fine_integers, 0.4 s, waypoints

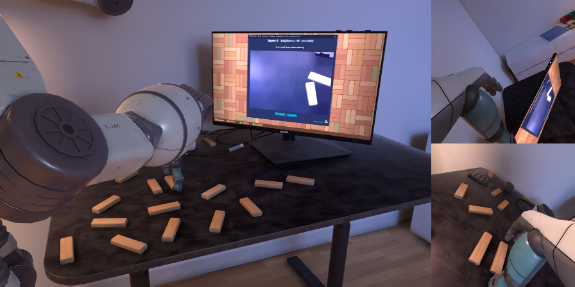R 479 -91 26, 0 0 -100, 12 99 0, 60, tips 22 5 153, 21 115 155, 9 55 83. L 814 33 599, 0 0 -100, -100 0 0, 119, tips 21 14 152, 30 -130 154, 6 -130 154. Camera 142 -918 424, 47 82 -32, 86 -50 -1
47939,-9139,2628,1857,31313,-35,5991,2158,485,15342,2113,11492,15469,900,5540,8301,81427,3277,59869,22167,-22201,-31,11900,2142,1351,15194,2992,-12961,15359,578,-13013,15447

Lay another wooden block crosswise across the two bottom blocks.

47960,-14053,5613,3623,31227,-53,6663,2158,-125,15335,2110,11680,15465,799,5480,9123,81399,3254,59873,22168,-22202,-30,11900,2134,1348,15195,2995,-12956,15361,578,-13007,15449
